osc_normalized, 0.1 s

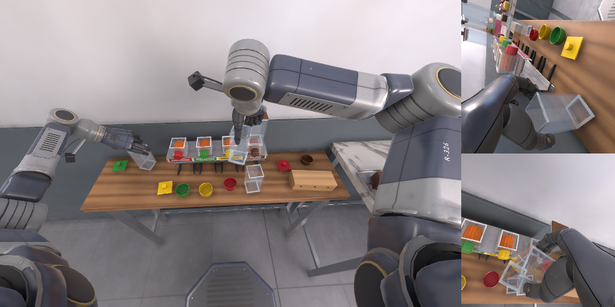R 467 -48 1101, -5 6 -100, 94 -33 -7, 51, tips 15 12 124, 24 78 125, 7 78 125, -10 41 57, -22 40 52. L 581 372 917, 46 -12 -88, 26 96 0, 69, tips 15 -5 124, 24 -89 125, 7 -89 125, -10 -40 66, -22 -39 60. Base. Camera 112 -2 1419, 65 -3 -76, -4 -100 0

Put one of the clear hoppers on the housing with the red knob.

[0.054, 0.138, 0.016, 0.010, 0.003, 0.041, 0.25, 0.000, 0.000, 0.000, 0.000, 0.000, 0.000, 0.000, 0.000, 0.000, 0.000, 0.000, 0.000, 0.000, 0.000, 0.000, 0.000, 0.000, 0.000, 0.000, 0.000, 0.000, -0.44, 0.000, 0.000, 0.000, 0.000, 0.000, 0.000, 0.000, 0.000, 0.000, 0.000, 0.000, 0.000, 0.000, 0.000, 0.000, 0.000, 0.000, 0.000]
